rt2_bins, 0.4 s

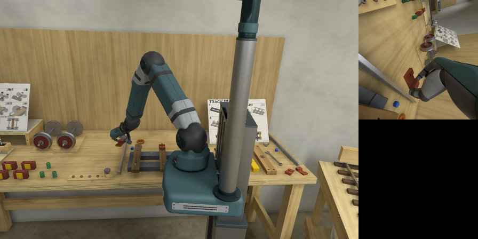R 447 -432 117, -8 -61 -79, 99 -13 0, 14, tips 15 27 124, 15 67 125, 6 45 62. Base. Camera 83 864 781, 3 -93 -37, -100 -4 4

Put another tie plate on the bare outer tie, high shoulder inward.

0 128 128 128 128 128 128 255 128 128 128 128 128 128 128 128 128 36 125 143
